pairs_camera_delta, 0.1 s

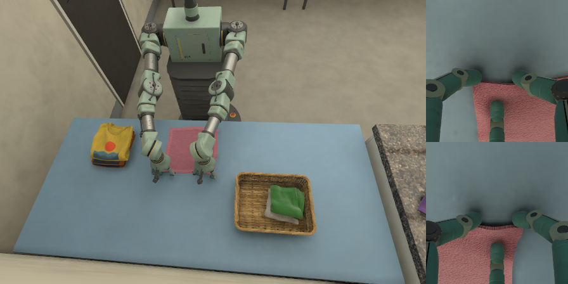R -230 141 1113, 7 49 87, -82 -47 33, 41, tips 0 -29 146, 25 15 146, -23 14 146. L -30 146 1095, 7 49 87, -95 31 -10, 41, tips 0 29 147, 25 -15 147, -23 -13 146. Base. Camera 1835, -7 -49 -87

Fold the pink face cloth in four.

R: position x=+0 y=+2 z=+2 rotation rx=-0.1 ry=+0.0 rz=+0.0 grip=-7 thumb thumb_x=+0 thumb_y=+4 thumb_z=+0 index index_x=-3 index_y=-2 index_z=+0 middle middle_x=+3 middle_y=-2 middle_z=+1 | L: position x=+0 y=+3 z=+3 rotation rx=-0.1 ry=+0.0 rz=+0.1 grip=-9 thumb thumb_x=+0 thumb_y=-5 thumb_z=+0 index index_x=-4 index_y=+2 index_z=+0 middle middle_x=+2 middle_y=+1 middle_z=+1
